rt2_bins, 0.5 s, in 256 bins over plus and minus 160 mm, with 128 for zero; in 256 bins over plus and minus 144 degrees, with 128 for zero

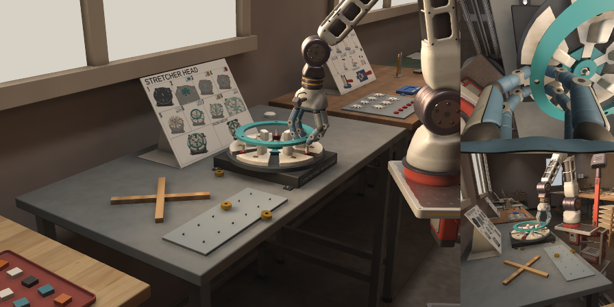R 655 -24 110, 6 -3 -100, 85 -52 6, 18, tips 19 -15 146, 18 18 146, -18 18 146, -18 -15 145. Base. Camera 771 1427 584, 7 -94 -34, -100 -7 -2

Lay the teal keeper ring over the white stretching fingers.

0 128 128 126 128 128 128 249 128 128 128 128 128 128 128 128 128 128 128 128 128 128 128
